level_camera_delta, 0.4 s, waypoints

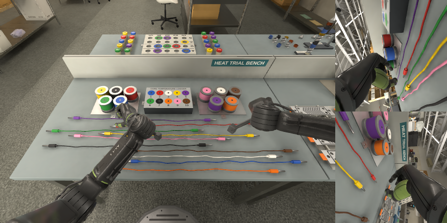R 387 483 372, 67 74 6, -5 -4 100, 11, tips 16 28 124, 16 65 125, 6 43 74, -10 40 66, -21 39 59. L -216 531 394, -78 62 9, -7 5 -100, 14, tips 15 -26 124, 16 -67 125, 6 -43 74, -10 -40 66, -21 -39 60. Base. Head 0 50. Camera 590, 0 77 64, 100 0 0

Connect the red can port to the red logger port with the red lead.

R514577539503499479504t499497500i499503500m500500500r499500500l500500500 L501527503500500500502t500501500i500499500m500500500r500500500l500500500 B500500500
